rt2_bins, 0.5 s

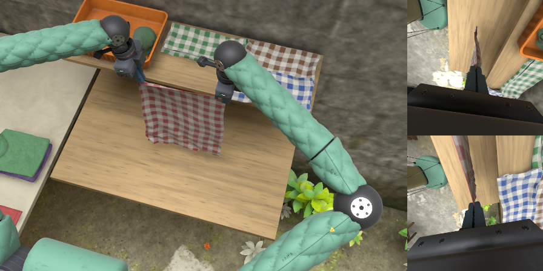R 733 -175 492, 0 1 -100, 100 0 0, 2. L 731 98 492, 0 -26 -96, 100 1 -1, 2. Base. Camera -19 -317 1705, 45 12 -89, 28 -96 1

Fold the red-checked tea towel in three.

0 117 128 126 126 128 128 255 117 127 126 128 128 128 253 128 128 128
